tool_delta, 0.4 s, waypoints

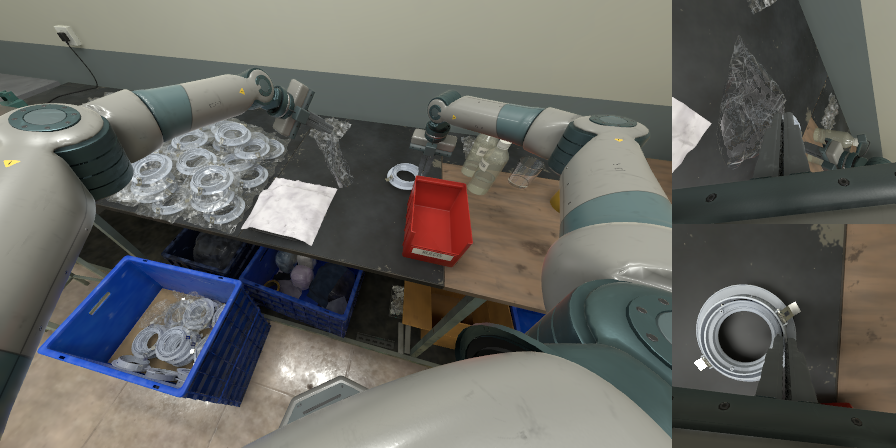R 314 556 696, 5 99 10, 91 0 -41, 4. L -26 373 694, 61 62 50, 48 -79 39, 2. Camera 1507, 0 77 64, 100 0 0

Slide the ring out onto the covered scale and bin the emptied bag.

R500500500500500500499 L505526464500500500498
